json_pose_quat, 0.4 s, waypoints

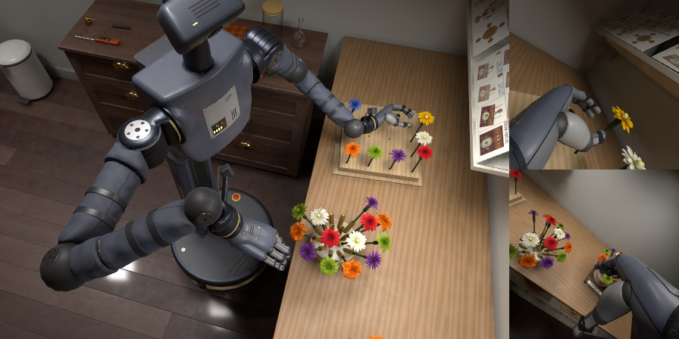R 442 -220 1240, 0 -1 -100, 87 49 0, 96, tips 15 -12 123, 21 106 124, 4 106 125, -13 107 122, -28 104 102. L 468 610 960, 89 43 -17, 43 -90 -6, 28, tips 14 -25 125, 24 -68 125, 7 -68 125, -10 -40 66, -21 -39 59. Base. Camera 650 -461 2076, -36 40 -84, 75 66 -1
{"right": {"position": [0.442, -0.220, 1.240], "rotation": [0.002, 0.503, 0.864, -0.002], "gripper": 0.096, "thumb": [0.015, -0.012, 0.123], "index": [0.021, 0.106, 0.124], "middle": [0.004, 0.106, 0.125], "ring": [-0.013, 0.107, 0.122], "little": [-0.028, 0.104, 0.102]}, "left": {"position": [0.468, 0.610, 0.960], "rotation": [0.166, -0.749, -0.148, -0.624], "gripper": 0.028, "thumb": [0.014, -0.025, 0.125], "index": [0.024, -0.068, 0.125], "middle": [0.007, -0.068, 0.125], "ring": [-0.010, -0.040, 0.066], "little": [-0.021, -0.039, 0.059]}, "base": [0.000, 0.000, 0.000]}

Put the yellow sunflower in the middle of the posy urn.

{"left": {"position": [0.509, 0.630, 0.962], "rotation": [0.166, -0.749, -0.149, -0.624], "thumb": [0.015, -0.025, 0.125]}}
